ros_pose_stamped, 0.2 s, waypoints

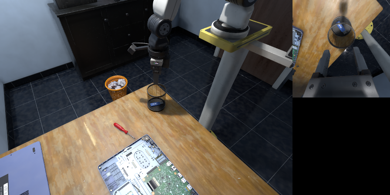R 425 -39 168, 0 0 -100, -74 -67 0, 50. Camera 722 338 551, -38 -58 -72, -83 56 -2
pose: {position: {x: 0.4249, y: -0.0394, z: 0.1676}, orientation: {x: -0.913, y: 0.407, z: -0.001, w: 0.000}}
gripper: {position: 0.0496}

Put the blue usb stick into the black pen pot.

finished: true
